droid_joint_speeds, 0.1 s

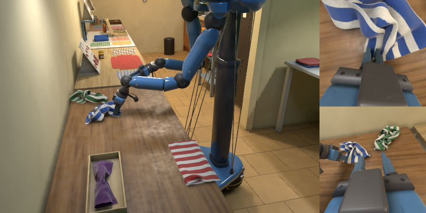R joints -16 -20 124 -16 -38 17, 507 -136 959, 92 8 -37, 9 -100 0, 50. L joints -13 21 75 3 -74 -9, 633 79 818, 36 -14 -92, -36 -93 0, 14. Torso joints 688. Base. Camera 654 1582 1540, -18 -89 -42, -98 20 -2

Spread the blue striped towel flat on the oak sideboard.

[0.00, 0.00, 0.00, 0.00, 0.00, 0.00, 0.47, 0.00, 0.00, 0.00, 0.00, 0.00, 0.00, 0.90, 0.000, 0.000, 0.000, 0.00]
